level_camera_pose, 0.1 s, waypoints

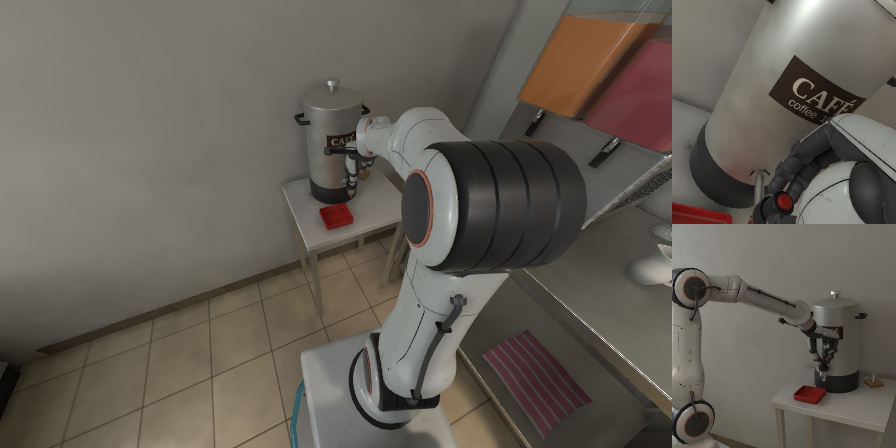R 58 503 682, -4 99 10, -3 -10 99, 18, tips 19 51 176, 34 90 178, 8 92 178, -14 60 80, -31 59 72. Base. Camera 692, 0 74 67, 100 0 0
R514626420496599510497490599018t500500500i500500500m500500500r500500500l500500500 B500500500

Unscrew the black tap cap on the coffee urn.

R515625421496599514477485596003t507534485i497482493m500483492l501500500 B499501500
